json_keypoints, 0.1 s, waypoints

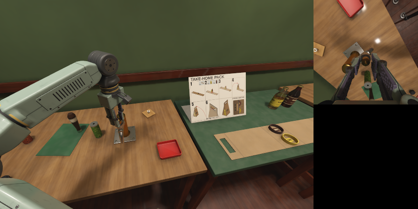R 655 62 994, 0 0 -100, -78 62 0, 31. Base. Camera 241 -19 1363, 78 -18 -60, -22 -98 0
{"arm": {"points": [654.2, 61.4, 1114.5, 674.3, 46.0, 994.5, 634.7, 77.3, 994.5]}, "base": [0.0, 0.0, 0.000]}

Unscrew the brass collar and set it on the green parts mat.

{"arm": {"points": [654.5, 61.8, 1114.1, 660.6, 37.1, 994.1, 648.9, 86.3, 994.1]}, "base": [0.1, -0.3, 0.000]}
